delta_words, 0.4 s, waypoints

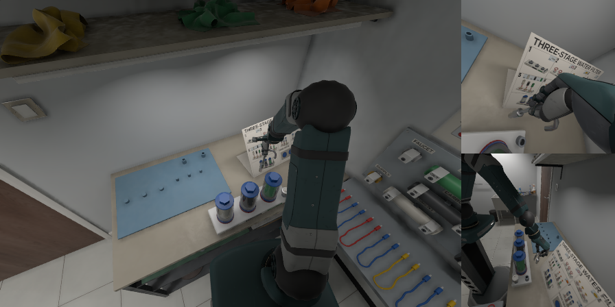R 171 673 585, -2 98 -21, 8 21 97, 0, tips 15 38 124, 24 51 125, 6 56 126. Base. Head -10 49. Camera 893, 0 75 66, 100 0 0

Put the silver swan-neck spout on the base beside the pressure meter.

R right 96 down 24 near 35 tipnear 3 cw 11t498506498i500498500m501495498 B500500500
